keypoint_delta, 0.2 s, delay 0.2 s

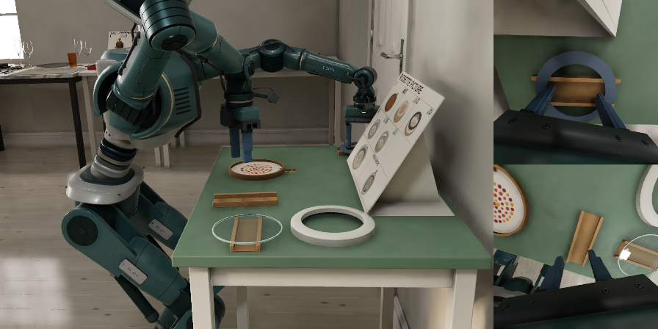R -26 354 1226, 0 100 -1, 50 -1 -87, 46. L 347 440 1595, 0 100 0, -96 0 29, 76. Base. Camera 468, -1 29 96, 100 4 0

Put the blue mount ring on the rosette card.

R500500500 L500502500486499504515499496 B500500500
